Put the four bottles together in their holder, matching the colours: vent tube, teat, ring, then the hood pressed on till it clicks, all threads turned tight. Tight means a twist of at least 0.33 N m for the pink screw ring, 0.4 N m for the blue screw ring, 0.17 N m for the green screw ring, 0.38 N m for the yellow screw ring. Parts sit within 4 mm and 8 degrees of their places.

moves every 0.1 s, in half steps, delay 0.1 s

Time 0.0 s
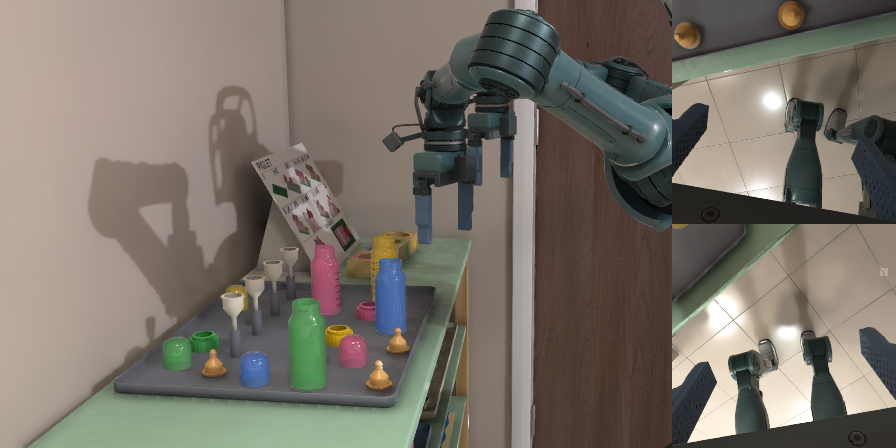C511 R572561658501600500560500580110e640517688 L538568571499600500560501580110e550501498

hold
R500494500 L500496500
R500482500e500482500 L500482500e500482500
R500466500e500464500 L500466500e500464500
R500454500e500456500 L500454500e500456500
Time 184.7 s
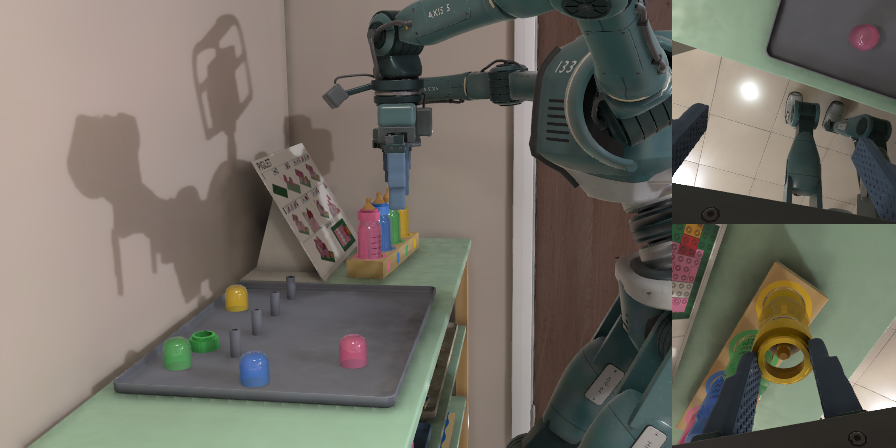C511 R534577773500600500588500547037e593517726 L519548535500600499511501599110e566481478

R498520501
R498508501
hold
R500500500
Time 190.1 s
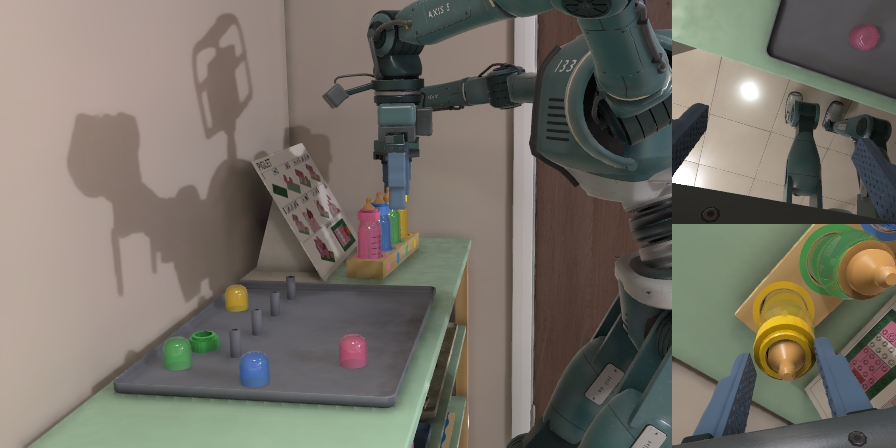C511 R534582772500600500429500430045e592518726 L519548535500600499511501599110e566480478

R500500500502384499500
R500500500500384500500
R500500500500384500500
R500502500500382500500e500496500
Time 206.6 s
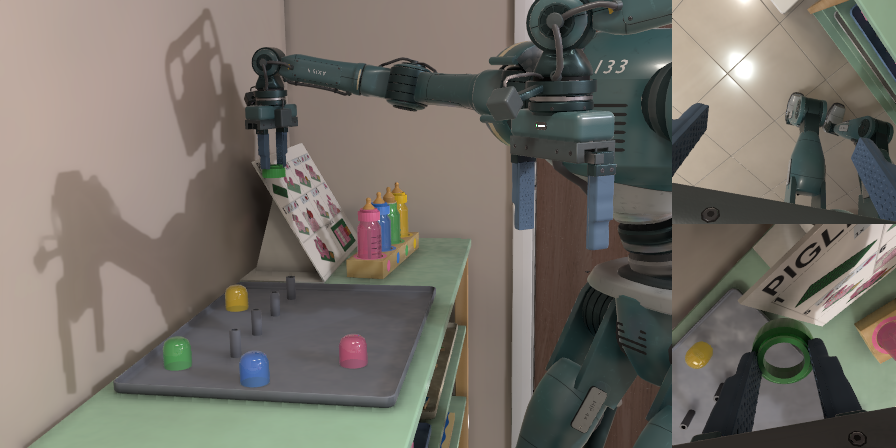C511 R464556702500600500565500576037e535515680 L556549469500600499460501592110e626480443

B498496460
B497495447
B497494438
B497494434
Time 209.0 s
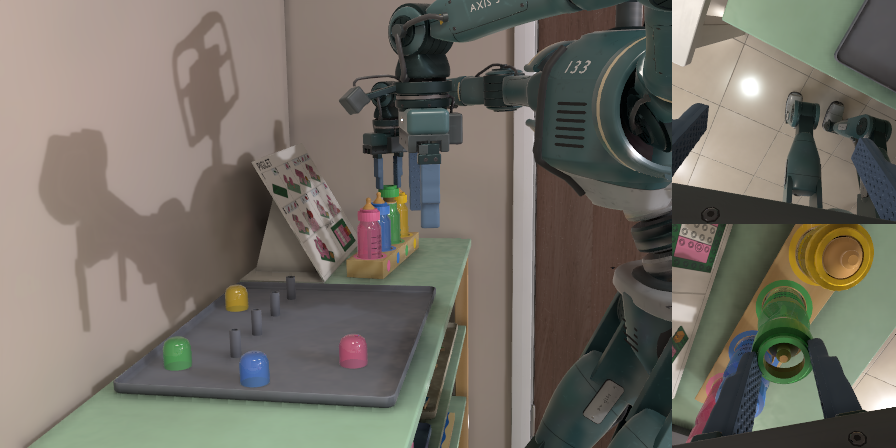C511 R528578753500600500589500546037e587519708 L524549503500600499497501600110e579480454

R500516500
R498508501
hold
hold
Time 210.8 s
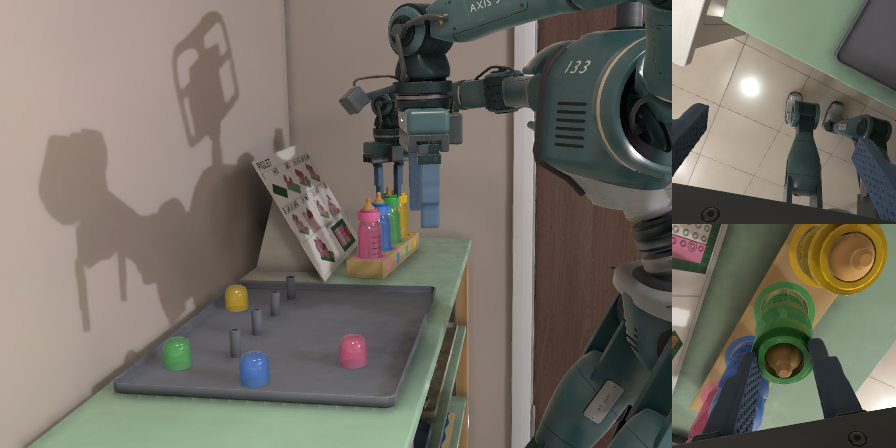C511 R528582753500600500589500546037e587520708 L524549503500600499497501600110e579480454

R498512501500586500500
R498514501498606501500
R500514500498610501500
R500514500498612501500
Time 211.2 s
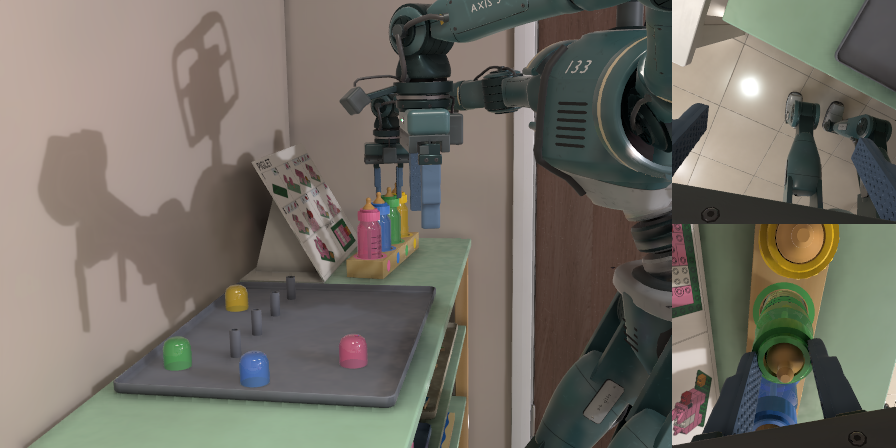C511 R528583753500600500600500494037e587520708 L524549503500600499497501600110e579480454

R498516501498612501500
R498516501500610500500
R498516501500610500500
R500516500498610501500
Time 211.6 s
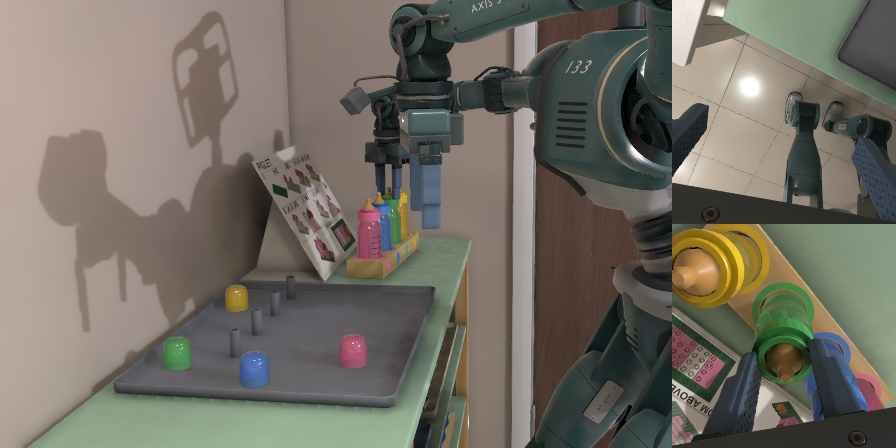C511 R528583753500600500562500422037e586520707 L524549503500600500497500600110e579480454

R500516500498612501500
R498518501500610500500
R498518501500610500500
R498518501498612501500
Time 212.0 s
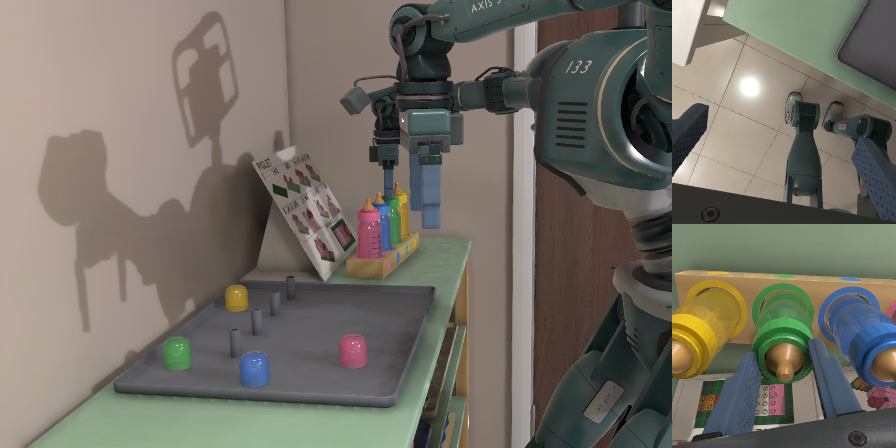C511 R528583753500600501485500401037e587520708 L524549503500600500497500600110e579480454

R498518501498612501500e496496500 Le500500500
R498520501497612499500
R498520501498610501500
R500520500498610501500
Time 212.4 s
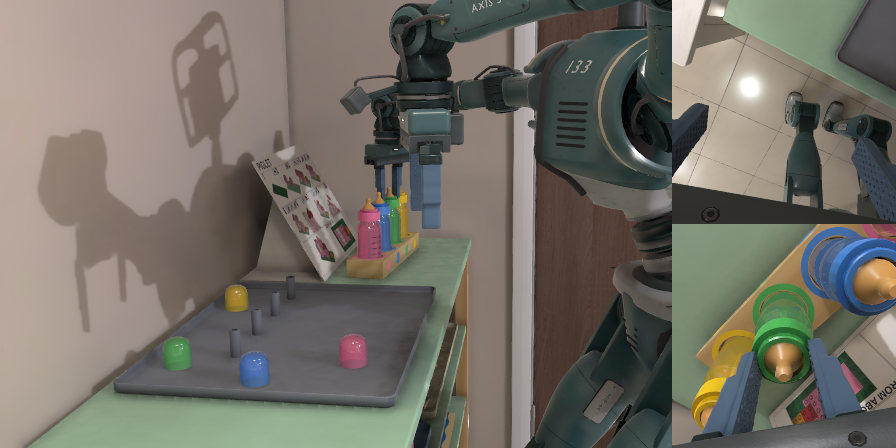C511 R528583753500600501417500444037e586520707 L524549503500600500497500600110e579480454

R500520500498610501500
R498522501498612501500
R498522501498610501500
R498522501498612501500
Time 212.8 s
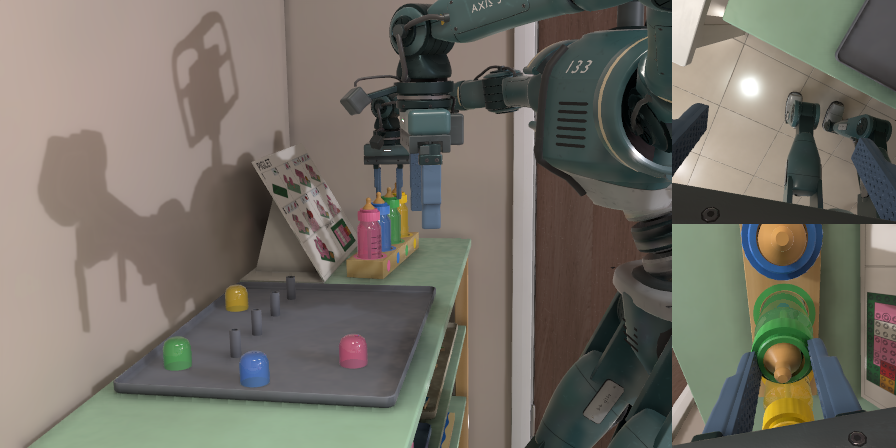C511 R528583753500600501403500523037e587520708 L524549503500600500497500600110e579480454

R498522501498610501500
R498524501498608501500
R501524502498610501500
R501524502498610501500
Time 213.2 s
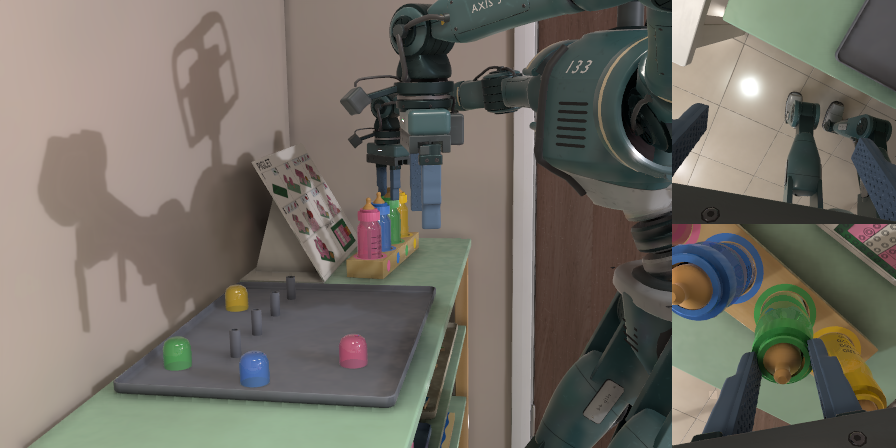C511 R528583753500600500452500587037e586520707 L524549503500600500497500600110e579480454

R499524503498604501500
R498524501500564500500
R498524501499524498500
hold
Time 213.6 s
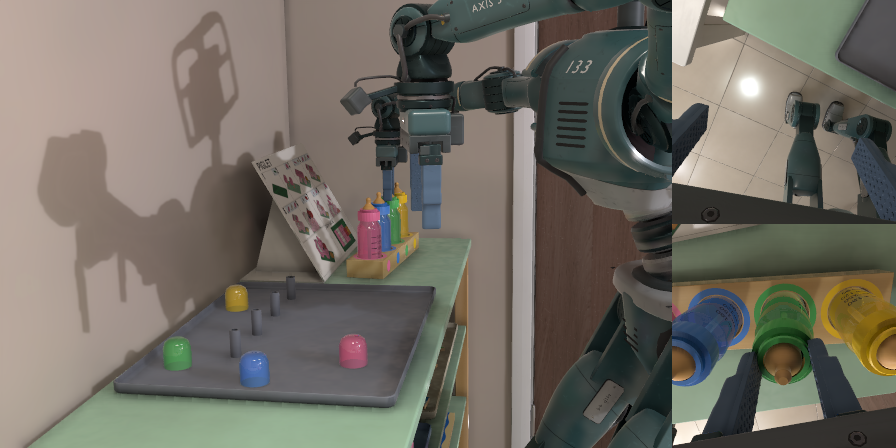C511 R528583753500600501518499598037e587520708 L524549503500600500497500600110e579480454

hold
R501512502
R501502502500492500510
R500498500500450500508
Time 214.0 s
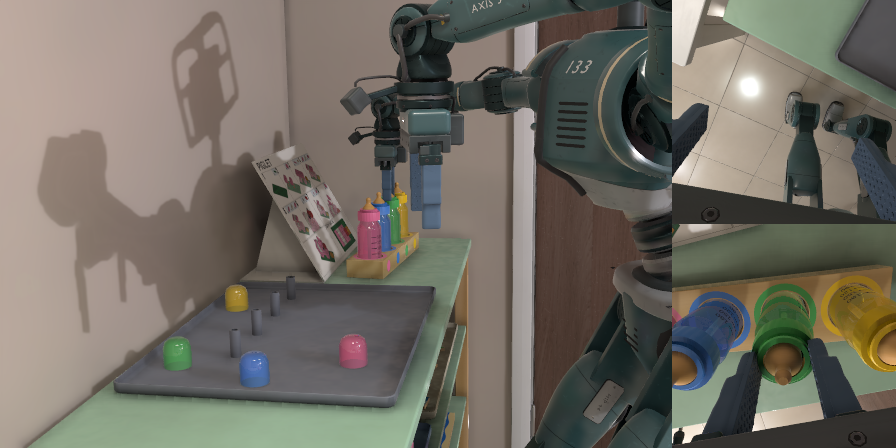C511 R527583753500600500520500598037e586520707 L524549503500600500497500600110e579480454

R500494500500406500500
R500494500500388500500
R500498500500384500500
R500500500502384499500
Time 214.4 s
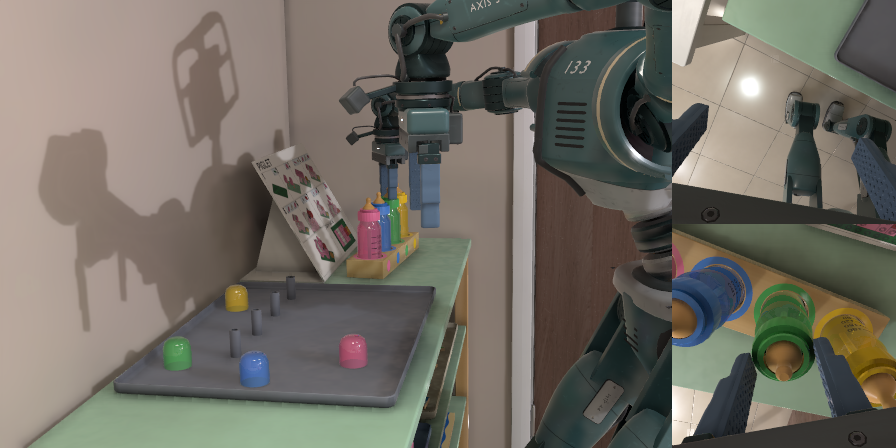C511 R527582753500600500462500593045e587520708 L524548503500600499497501600110e579480454

R500500500502380499500
R500500500500382500500
R500500500500382500500
R500502500502382499500
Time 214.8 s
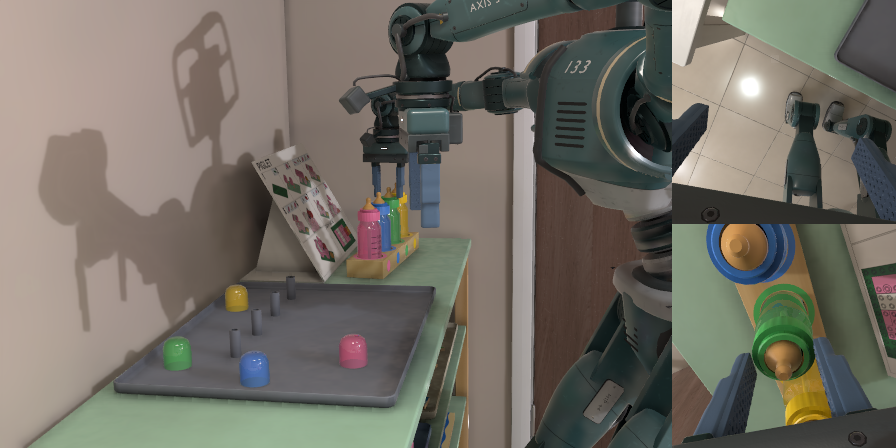C511 R527582753500600500404500530045e587520708 L524548503500600499497501600110e579480454

R500502500502382499500
R500500500500382500500
R500500500500382500500
R500500500500382500500
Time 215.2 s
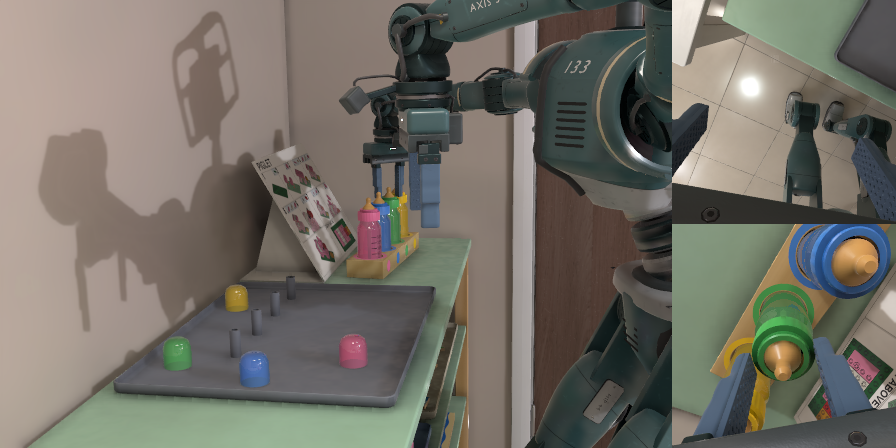C511 R528582753500600500417500445045e587521708 L524548503500600499497501600110e579480454

R500500500500382500500
R500500500500382500500
R500502500500380500500
R500502500500382500500
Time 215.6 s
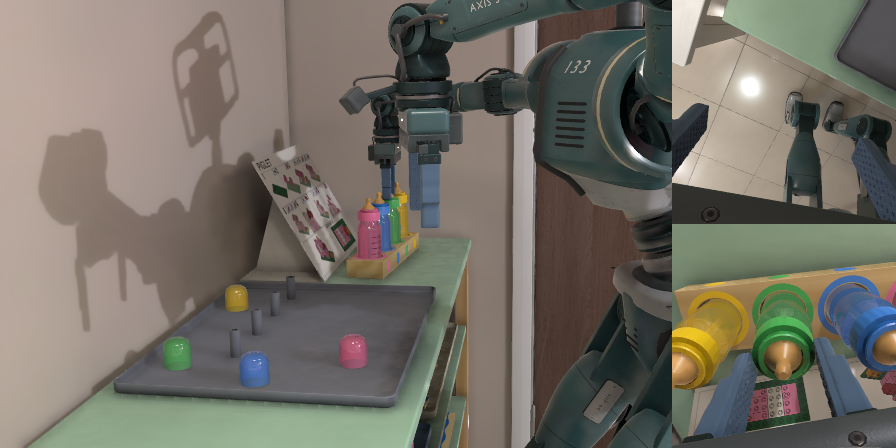C511 R528582753500600500491500400045e587521708 L524548503500600499497501600110e579480454

R500500500501384502500
R500500500501384502500
R500500500502382499500e500492500 Le500500500
R500500500502380499500
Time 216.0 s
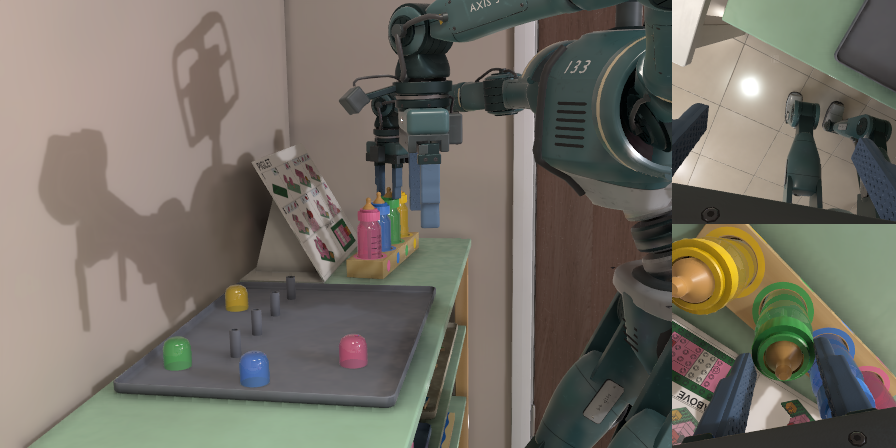C511 R528582753500600500571500430045e587521708 L524548503500600499497501600110e579480454

R500498500500382500500
R500502500500384500500
R500502500500390500500
R500510500502432499500
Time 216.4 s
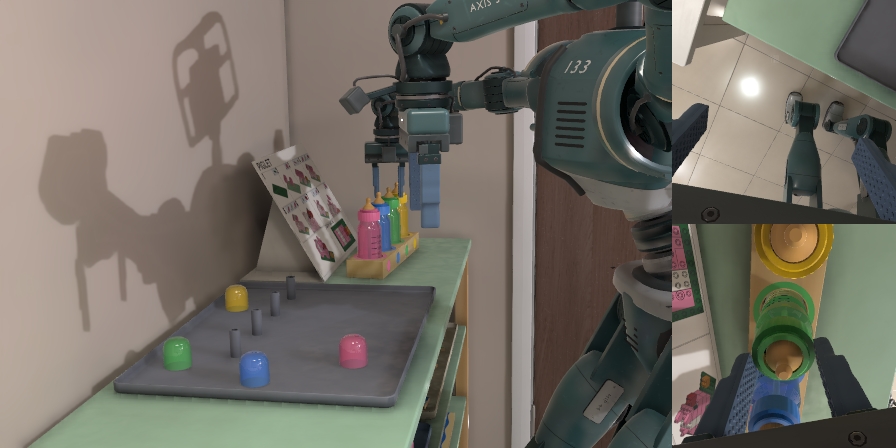C511 R528582753500600500599500511045e587520708 L524548503500600499497501600110e579480454

R500518500502476499500
R500514500500496500500
hold
hold
